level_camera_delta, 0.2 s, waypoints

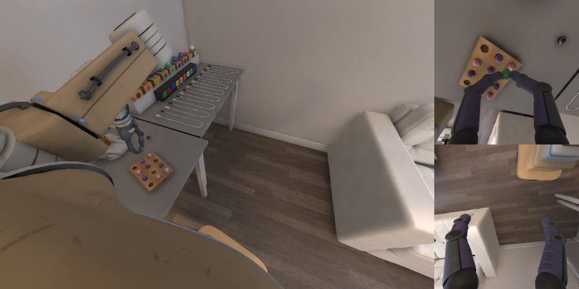R 487 284 -7, 0 100 0, -85 0 53, 126, tips 0 -74 146, 0 74 147. L -333 491 391, 0 100 0, 5 0 100, 12, tips 0 14 146, 0 -14 147. Base. Head 32 50. Camera 586, 0 77 64, 100 0 0

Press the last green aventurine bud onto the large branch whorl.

R502501498500500500500 L501499498500500500489t500491496i500513495 B503505500 E499500
